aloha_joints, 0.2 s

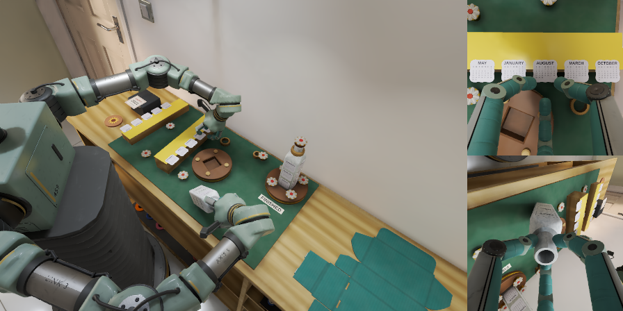R joints 89 34 -89 73 -75 95 93, 536 -96 196, -28 66 -70, 8 74 67, 23, tips 0 -19 146, 16 10 146, -17 11 146. L joints 94 27 -107 65 -136 137 60, 537 303 123, -36 35 -86, 29 92 26, 30, tips 0 23 147, 20 -11 146, -20 -11 146. Torso joints 325. Base. Camera 492 -510 898, 14 65 -75, 99 -16 4
[1.643, 0.473, -1.871, 1.132, -2.381, 2.393, 1.053, 0.21, 0.000, 0.023, 0.147, 0.020, -0.011, 0.146, -0.020, -0.011, 0.146, 1.552, 0.601, -1.549, 1.266, -1.314, 1.658, 1.628, 0.16, 0.000, -0.019, 0.146, 0.016, 0.010, 0.146, -0.017, 0.011, 0.146, 0.325, 0.000, 0.000, 0.000]

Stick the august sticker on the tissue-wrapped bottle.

[1.616, 0.497, -1.857, 1.162, -2.388, 2.371, 1.082, 0.21, 0.000, 0.023, 0.147, 0.020, -0.011, 0.146, -0.020, -0.011, 0.146, 1.551, 0.599, -1.550, 1.266, -1.314, 1.660, 1.627, 0.06, 0.002, 0.000, 0.136, -0.008, -0.003, 0.130, 0.008, -0.001, 0.131, 0.325, 0.000, 0.000, 0.000]
